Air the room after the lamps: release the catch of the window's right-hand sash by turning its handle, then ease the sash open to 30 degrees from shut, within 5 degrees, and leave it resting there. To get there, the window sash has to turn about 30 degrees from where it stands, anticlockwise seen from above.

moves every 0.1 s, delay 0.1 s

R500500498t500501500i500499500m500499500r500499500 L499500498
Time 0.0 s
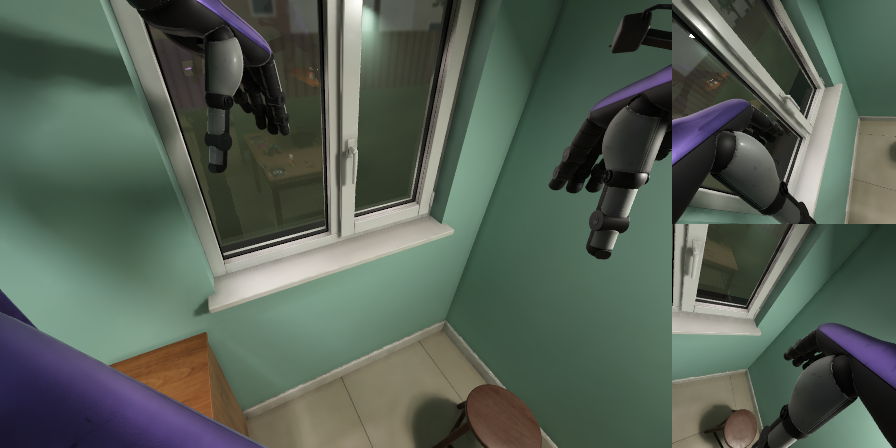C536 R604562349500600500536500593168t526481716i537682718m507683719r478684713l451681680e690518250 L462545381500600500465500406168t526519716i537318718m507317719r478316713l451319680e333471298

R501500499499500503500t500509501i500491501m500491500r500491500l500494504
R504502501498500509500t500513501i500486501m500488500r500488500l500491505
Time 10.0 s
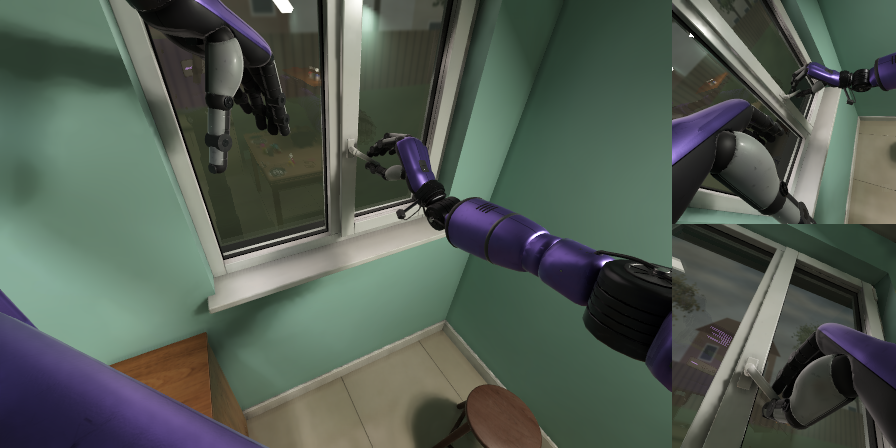C536 R535595488443527577497405531015t532544721i536584715m507588716r478591713l452594692e615582310 L462545381500600500465500406168t526519716i537318718m507317719r478316713l451319680e333471297

R502465494510500483500e481478509
R501470494507500488500e478483510
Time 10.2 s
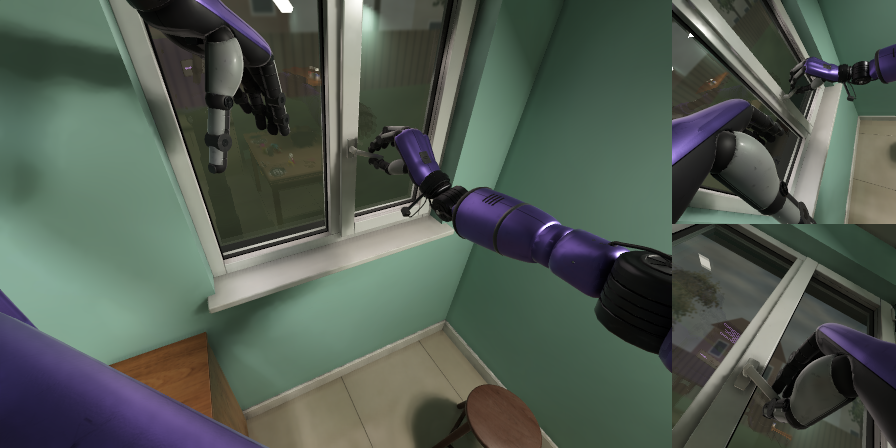C536 R535591488447530579484404525015t531545721i536584715m507588716r478591713l452594692e618578310 L462545381500600500465500407168t526519716i537318718m507317719r478316713l451319680e333471297

R500469492505499493500e479485509
Re477490508
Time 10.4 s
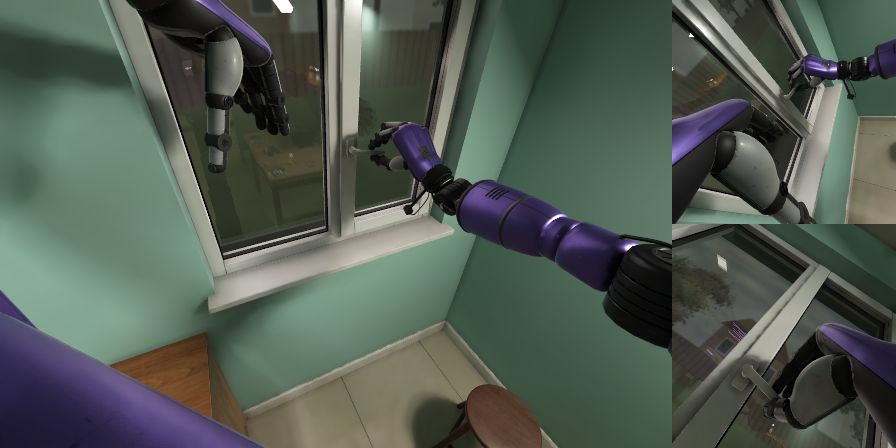C536 R535588488449531580477405522014t531545721i536584715m507588716r478591713l452594692e619575310 L462545381500600500465500407168t526519716i537318718m507317719r478316713l451319680e333471297

hold
hold
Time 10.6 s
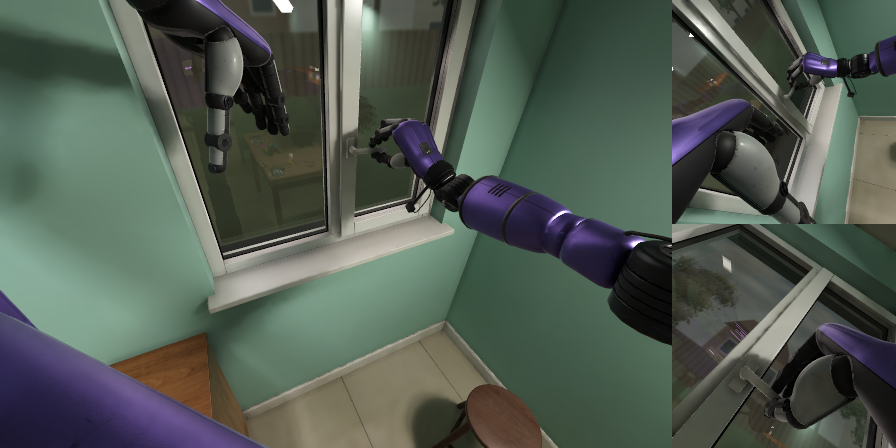C536 R535587488449531580477405521014t530546720i536584715m507588716r478591713l452594692e619575310 L462545381500600500465500407168t526519716i537318718m507317719r478316713l451319680e333471296

hold
R500484493501500501500
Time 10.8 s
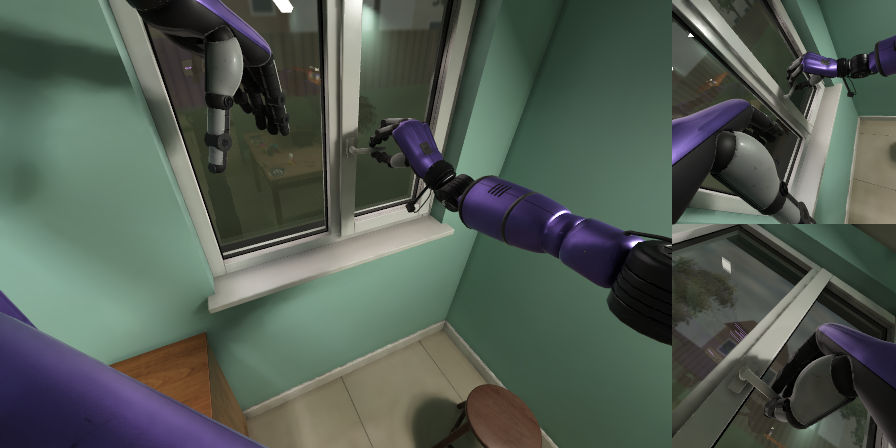C536 R535587488448530580477405521013t530546720i536584715m507588716r478591713l452594692e619575310 L462545381500600500465500407168t526519716i537318718m507317719r478316713l451319680e333471297

R501484491
R503485489500499502500
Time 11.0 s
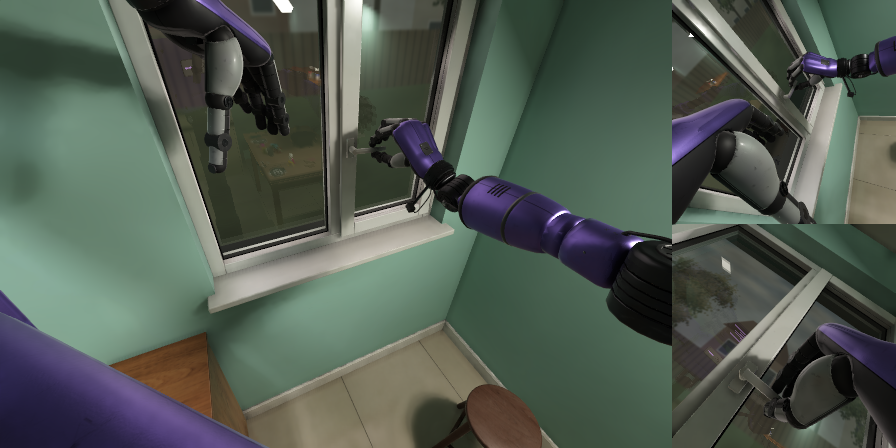C536 R536587488449530580477405521013t530546720i536584715m507588716r478591713l452594692e619575310 L462545381500600500465500406168t526519716i537318718m507317719r478316713l451319680e333471296

R506487484499497504500
R512489479499496506500
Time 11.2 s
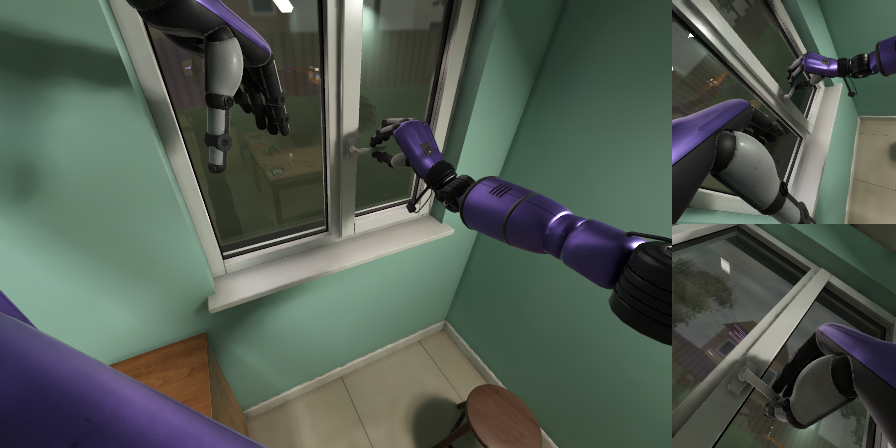C536 R536587487447530579479405521013t529547720i536585716m507588716r478591713l452594692e621575309 L462545381500600500465500407168t526519716i537318718m507317719r478316713l451319680e333471296

R517491474498495506500t500544487
R521493470497493507500
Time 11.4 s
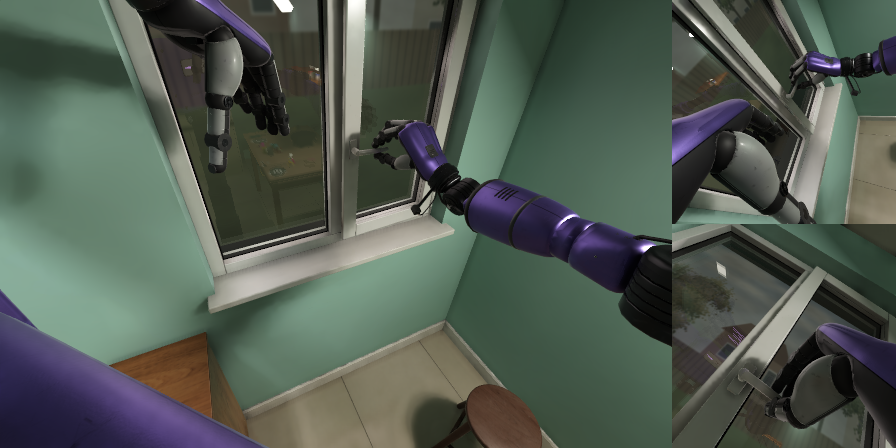C536 R539587483443528577482404522012t529548720i536585716m507588716r478591713l452594692e626576307 L462545381500600500464500407168t526519716i537318718m507317719r478316713l451319680e333471296

R525495469496491507500
R527498469495491507500
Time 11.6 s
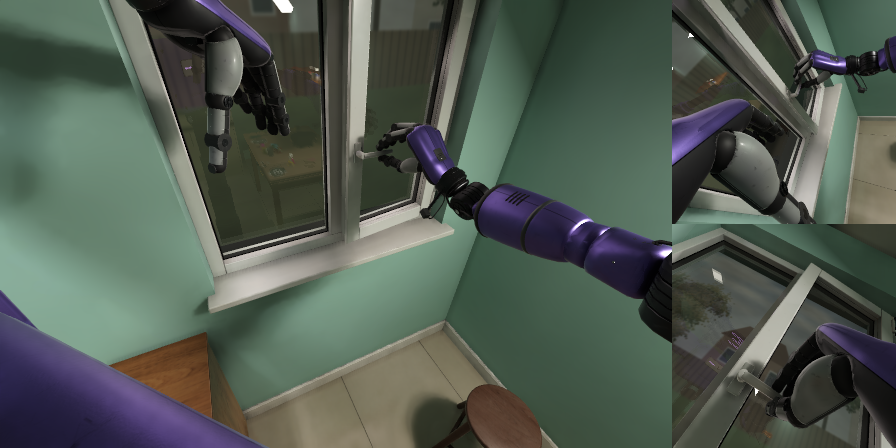C536 R543588477438527573486404524010t528551720i536587716m507588716r478591713l452594692e632576305 L462545381500600500464500407168t526519716i537318718m507317719r478316713l451319680e333472297

R527499471495491506500
R527500473496491505500
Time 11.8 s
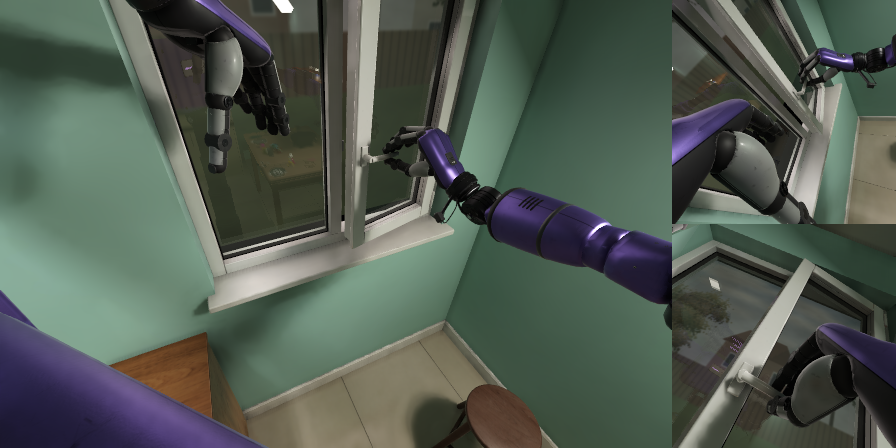C536 R549589472432527569489404526009t527554719i536589717m507590716r478591713l452594692e639575303 L462545381500600500464500407168t526519716i537318718m507317719r478316713l451319680e333472297

R526499475496491503500
R524501478497492502500t503534489i499491496
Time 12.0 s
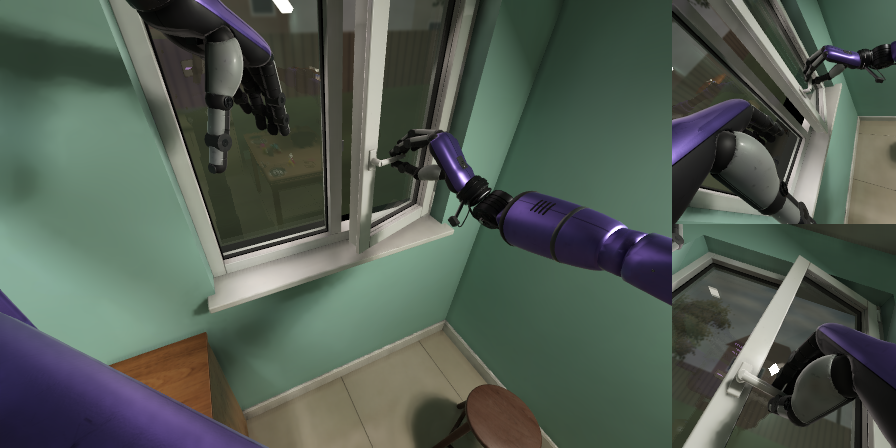C536 R554590467428526564490404527008t526557719i536590718m507592717r478591713l452594692e643574301 L462545381500600500465500407168t526519716i537318718m507317719r478316713l451319680e333471297

R522500481498493501500i499490496m501495498r501496498
R520500483498494500500r501495498
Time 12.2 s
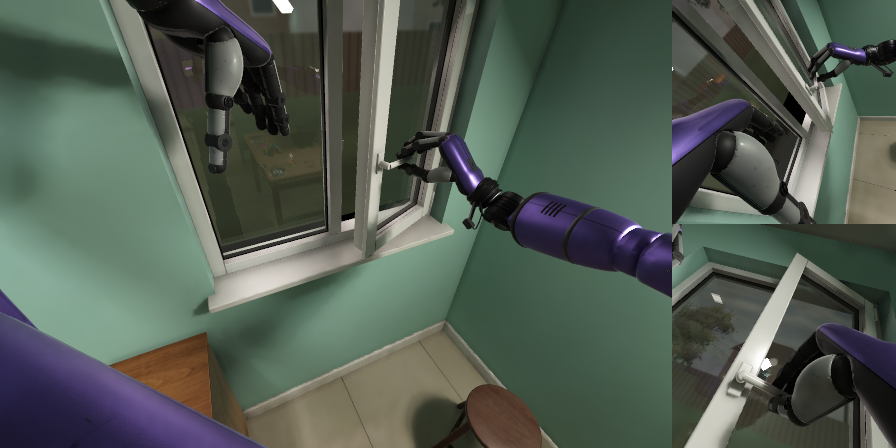C536 R558590463424526560489404527007t526558718i536591718m507593718r478592713l452594692e645572300 L462545381500600500465500407168t526519716i537318718m507317719r478316713l451319680e333471297

R517499486499495499500t504530490i499489495m501493497
R515499488499496499500
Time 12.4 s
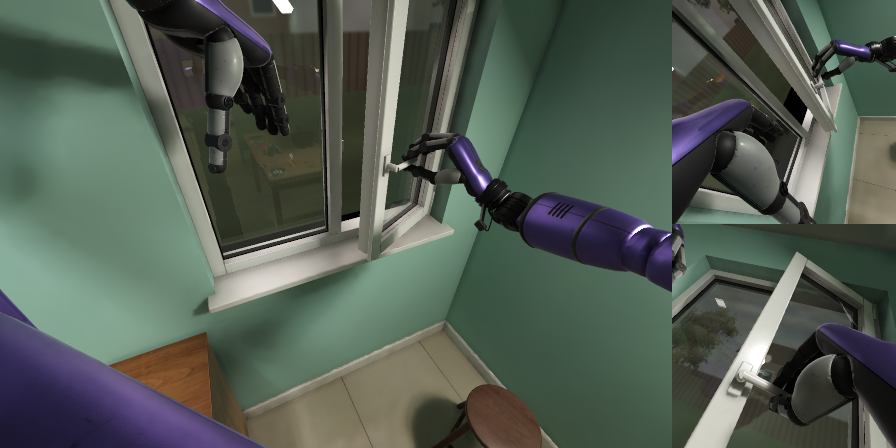C536 R562590461422526557488404527006t526559718i536591718m508593718r478592713l452594692e646571299 L462545381500600500465500406168t526519716i537318718m507317719r478316713l451319680e333471297

R512498489499497499500
R510498491499498500500
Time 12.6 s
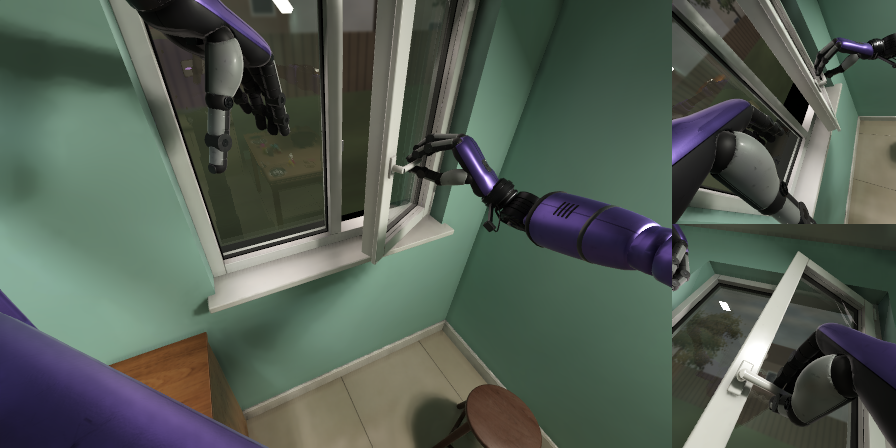C536 R565590459421527555486405527005t526559718i536590717m508592718r478592713l452594692e648570299 L462545381500600500465500406168t526519716i537318718m507317719r478316713l451319680e333471297

R507499493499498500500
R504499494
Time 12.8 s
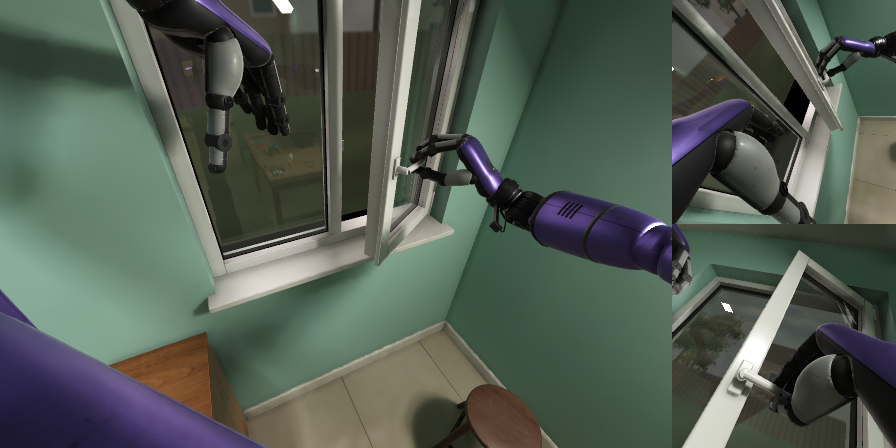C536 R566591458420527554486405527004t526560717i536590717m508592718r478592713l452594692e647570299 L462545381500600500465500407168t526519716i537318718m507317719r478316713l451319680e333471297

R501498495
Rt504524492m500496497
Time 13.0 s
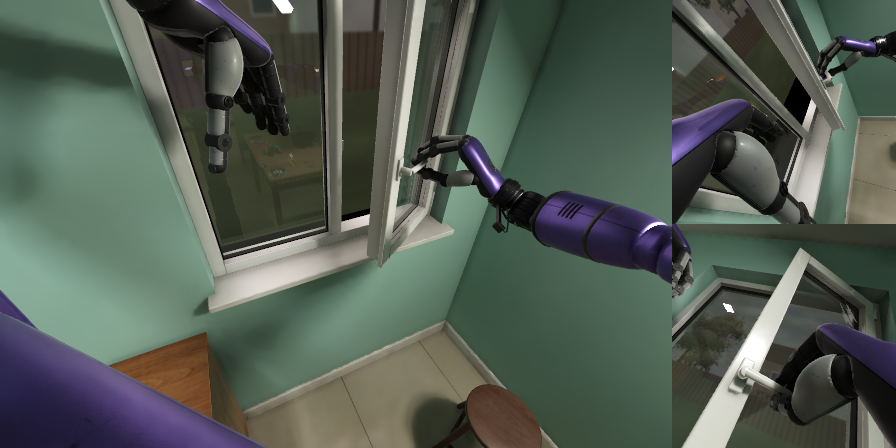C536 R567592458420527553485405527000t526566716i535587716m508587716r479588712l452594692e648570299 L462545381500600500465500406168t526519716i537318718m507317719r478316713l451319680e333471297

Rt503522493i500493498m499500500r500497499l500499500
R500494496
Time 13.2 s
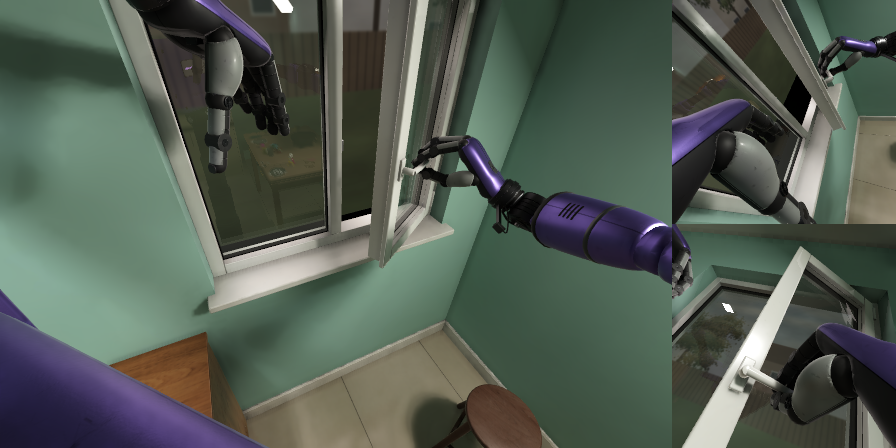C536 R567591458420527553486405527000t526565716i536586716m508587715r479588712l452594692e648570299 L462545381500600500465500407168t526519716i537318718m507317719r478316713l451319680e333471297

Rt504523493m500500501
R500496496t502512497i500497499r500499499
R500498496t500501500i500501500m500500499r500501500l500501500
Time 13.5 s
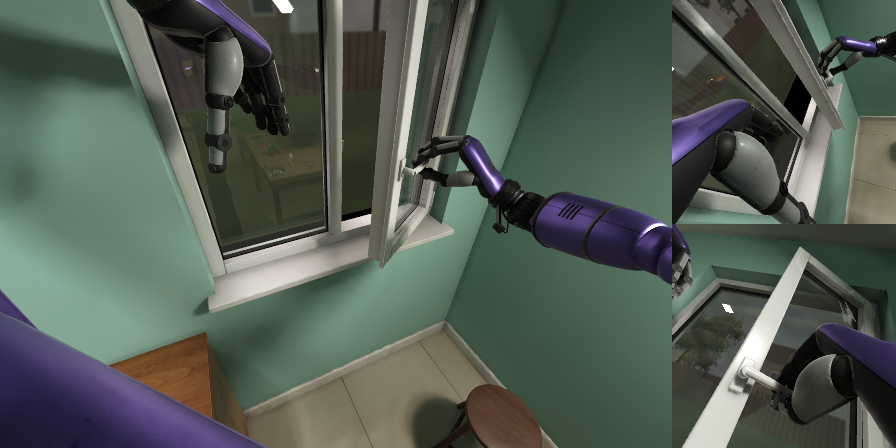C536 R567591458420527553486405527000t526564717i536586716m507587716r478587711l452593692e648570299 L462545381500600500465500406168t526519716i537318718m507317719r478316713l451319680e333471297

R500500495t500499499i500502499m500501499r500502500l500502500
R500502495t500499499i500503500m500503500r500504500l500504500
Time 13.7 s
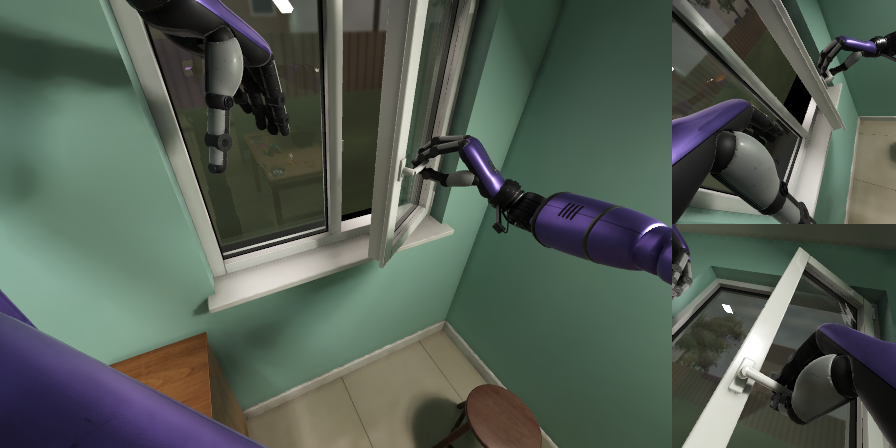C536 R567591458420526553486405527000t526561717i536586716m507587715r478588712l452594692e648570299 L462545381500600500465500407168t526519716i537318718m507317719r478316713l451319680e333471297

R501504495t501499499i500505500m500504500r500504500l500505500
R502504495t501494500i500513502m500514502r500510500l500509500
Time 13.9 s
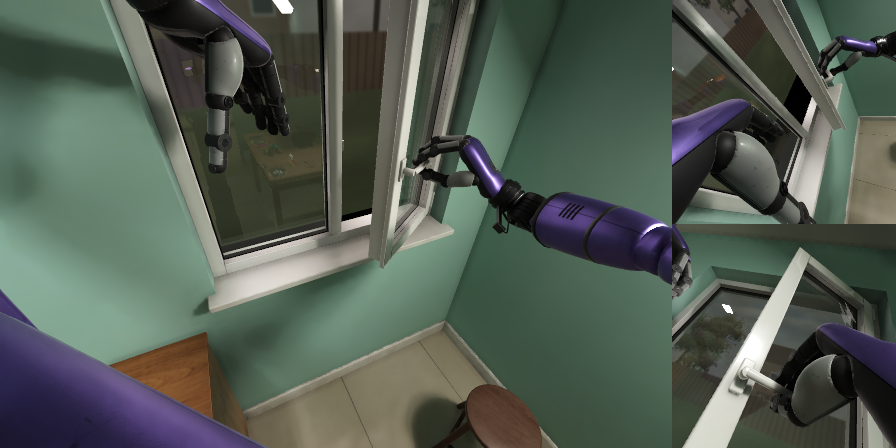C536 R567591457420527553486405527002t526561716i536589716m507590715r478591712l452597691e648570299 L462545381500600500465500406168t526519716i537318718m507317719r478316713l451319680e333471298

R505502494t500483501i500518502m500516501r500521501l500516500
R507501492t500477501i500525502m500522502r500530500l500525500
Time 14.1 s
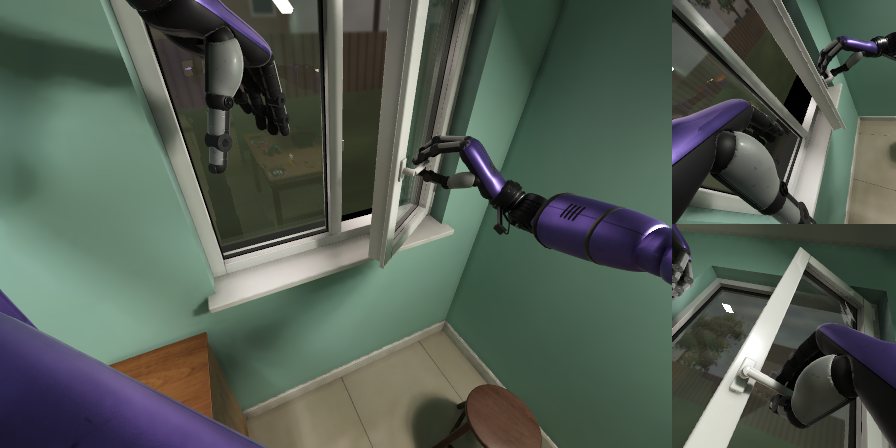C536 R568592457420527553486405527020t526554717i536600717m507601717r478601712l452605692e649570298 L462545381500600500465500406168t526519716i537318718m507317719r478316713l451319680e333471297

R513500489t500478501i501528502m500526502r501527500l500526500
R519500484t500488500i501522501r500516500l500520499
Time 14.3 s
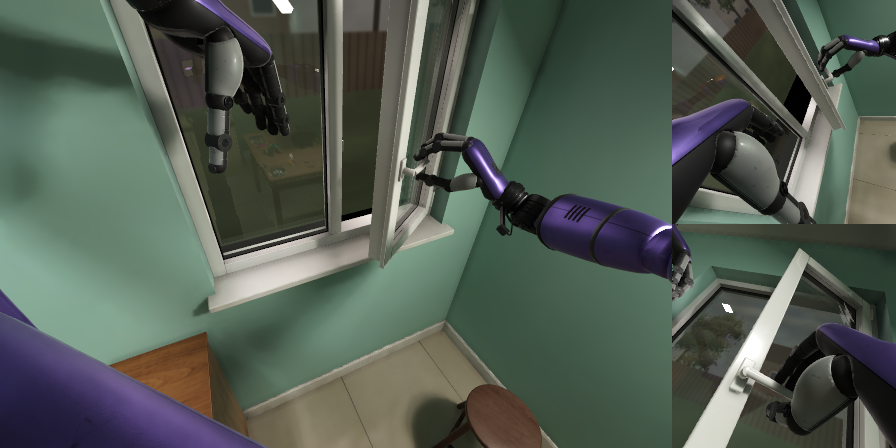C536 R570592455420527554486405527052t526538718i536618719m507616718r478622712l452624692e652570296 L462545381500600500465500407168t526519716i537318718m507317719r478316713l451319680e333471297

R526500479m500514501r500509501
R532501475i500504500
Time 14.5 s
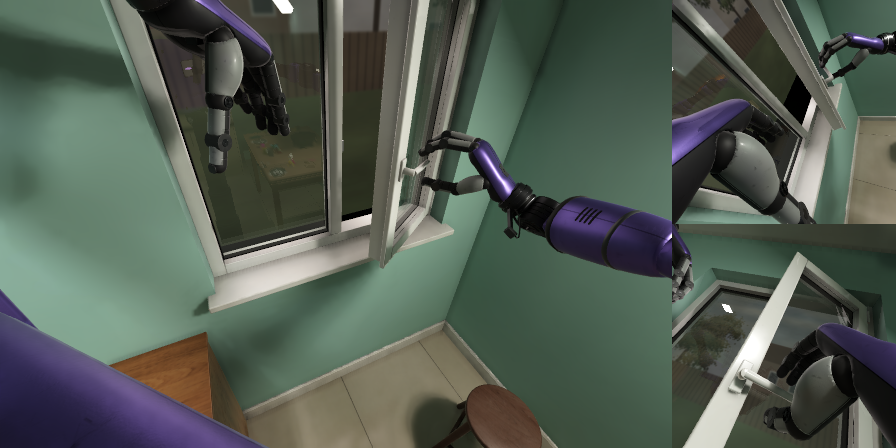C536 R576592451420527554486405527068t526534717i537629719m507627719r478629712l452633691e658569292 L462545381500600500464500407168t526519716i537318718m507317719r478316713l451319680e333471297

R534500473
R534500473
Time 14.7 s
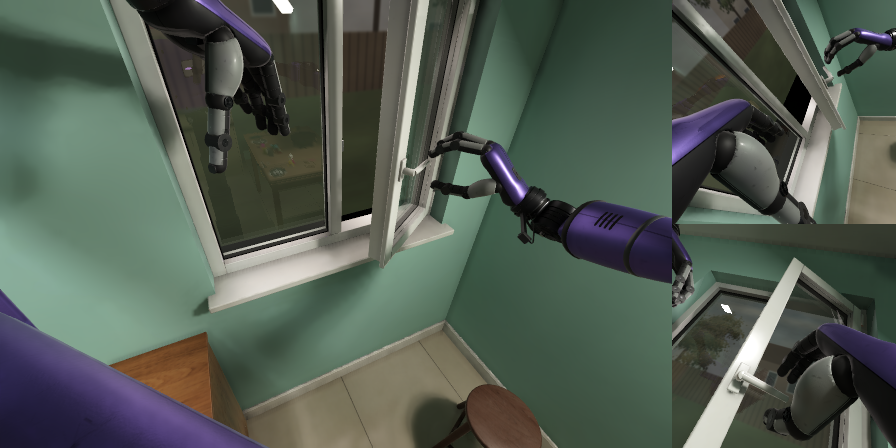C536 R583592446421527555486405527070t526533717i537630719m507630719r478631713l452634691e665568287 L462545381500600500464500407168t526519716i537318718m507317719r478316713l451319680e333472298

R529500477
R522500483e494503504
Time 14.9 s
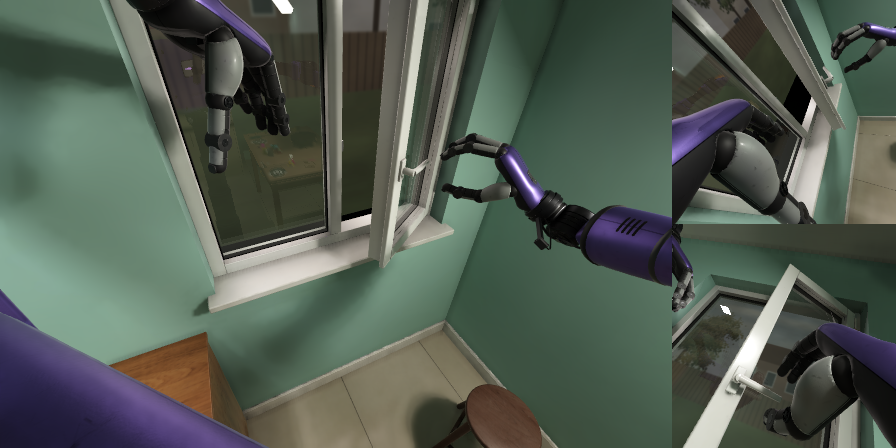C536 R589592441421527555486405527070t526533717i537630719m507630719r478631713l452634691e671567282 L462545381500600500464500407168t526519716i537318718m507317719r478316713l451319680e333471298

R512500489e487503512
R505500495
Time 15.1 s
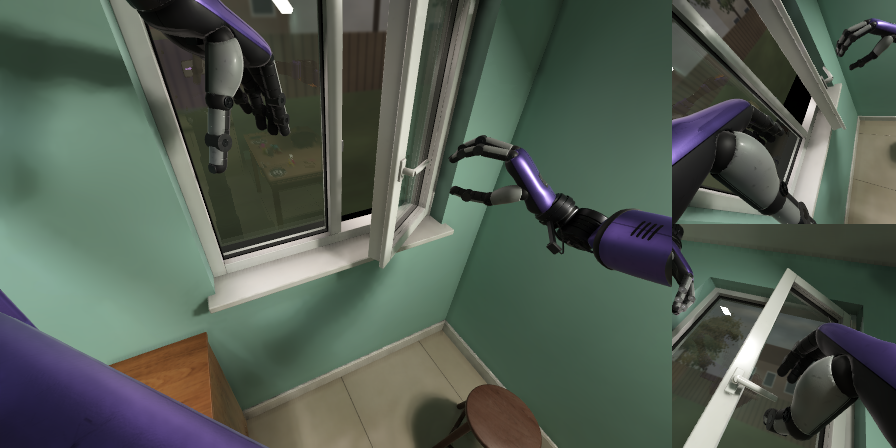C536 R593592438421527554486405527070t526533717i537630719m507630719r478631713l452634691e672566280 L462545381500600500465500406168t526519716i537318718m507317719r478316713l451319680e333471298

hold
hold
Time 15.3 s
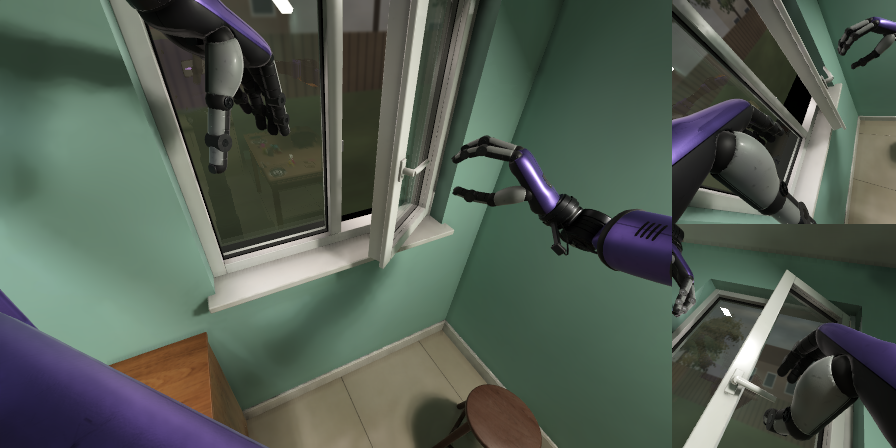C536 R593592438420527554486405527070t526533717i537630719m507630719r478631713l452634691e672566281 L462545381500600500465500406168t526519716i537318718m507317719r478316713l451319680e333471298

hold
hold
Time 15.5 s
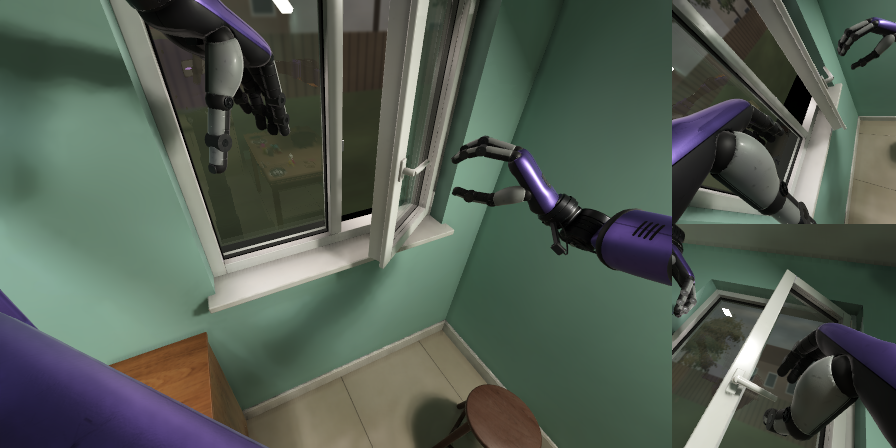C536 R593592438420527553486405527070t526533717i537630719m507630719r478631713l452634691e672566281 L462545381500600500465500406168t526519716i537318718m507317719r478316713l451319680e333471297

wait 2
R500500498
hold
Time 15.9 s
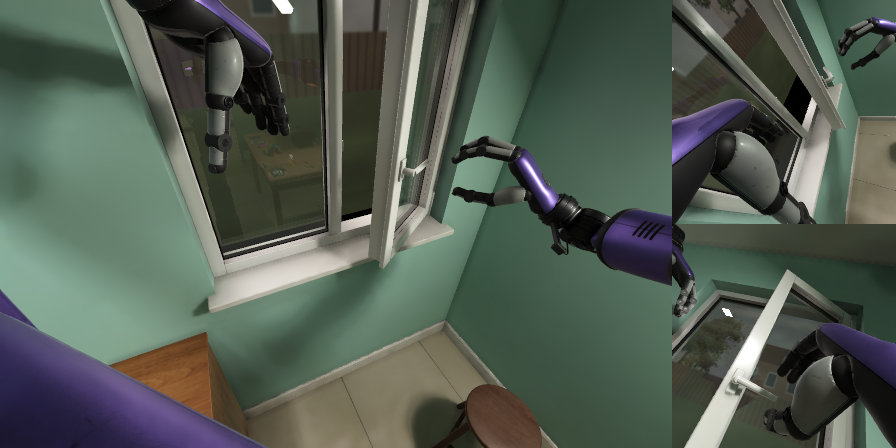C536 R593592438420527553486405527070t526533717i537630719m507630719r478631713l452634691e672566281 L462545381500600500465500406168t526519716i537318718m507317719r478316713l451319680e333471297

hold
hold
hold
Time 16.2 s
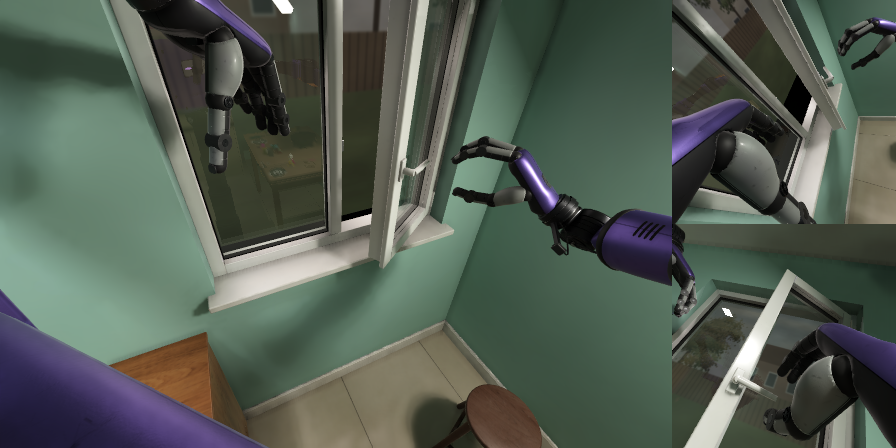C536 R593592438420527553486405527070t526533717i537630719m507630719r478631713l452634691e672566281 L462545381500600500465500406168t526519716i537318718m507317719r478316713l451319680e333471298

hold
hold
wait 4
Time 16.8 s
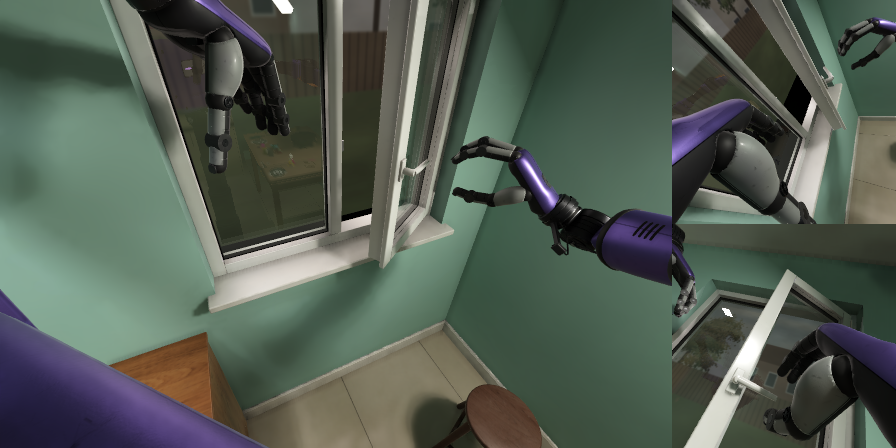C536 R593592438420527553486405527070t526533717i537630719m507630719r478631713l452634691e672566281 L462545381500600500465500406168t526519716i537318718m507317719r478316713l451319680e333471298

hold
R500499499
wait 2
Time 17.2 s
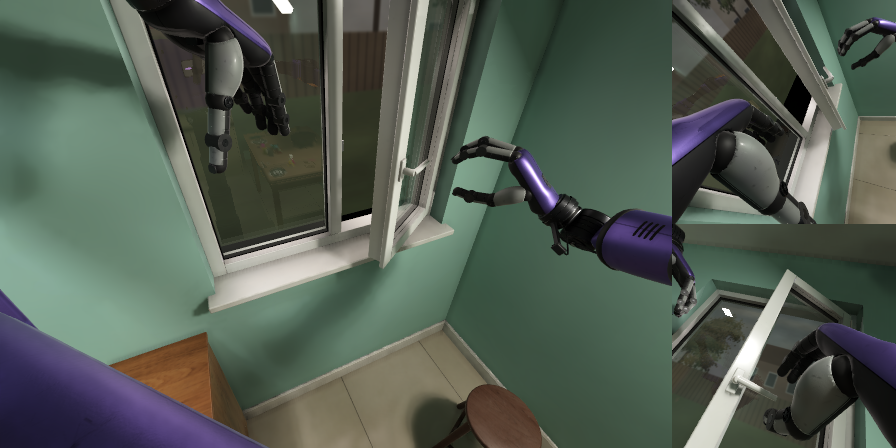C536 R593592438420527553486405527070t526533717i537630719m507630719r478631713l452634691e672566281 L462545381500600500465500406168t526519716i537318718m507317719r478316713l451319680e333471298

hold
hold
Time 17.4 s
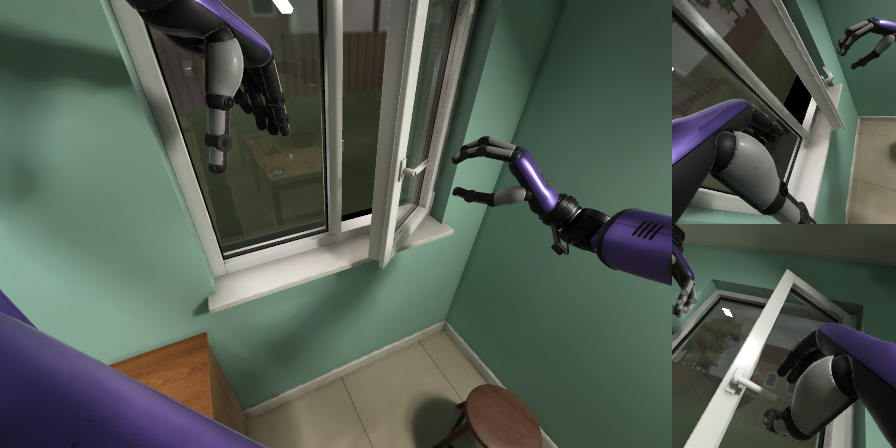C536 R593592438420527553486405527070t526533717i537630719m507630719r478631713l452634691e672566281 L462545381500600500465500406168t526519716i537318718m507317719r478316713l451319680e333471297

done
